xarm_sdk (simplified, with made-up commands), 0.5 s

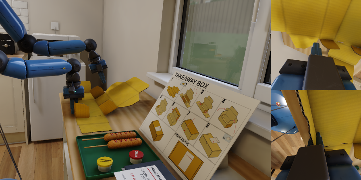R 482 -50 15, 3 0 -100, 100 0 3, 7. L 673 150 116, 38 0 -93, -93 0 -38, 0. Base. Camera 373 -1096 417, 36 89 -26, 93 -36 7
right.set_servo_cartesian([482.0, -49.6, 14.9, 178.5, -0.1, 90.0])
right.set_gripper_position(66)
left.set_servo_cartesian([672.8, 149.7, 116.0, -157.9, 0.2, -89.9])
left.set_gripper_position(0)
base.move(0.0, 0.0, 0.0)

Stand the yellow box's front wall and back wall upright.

right.set_servo_cartesian([481.1, -49.9, 4.6, 179.0, -0.2, 90.0])
right.set_gripper_position(4)
left.set_servo_cartesian([681.3, 148.7, 82.5, -160.0, 0.2, -90.4])
base.move(0.2, 0.1, 0.0)
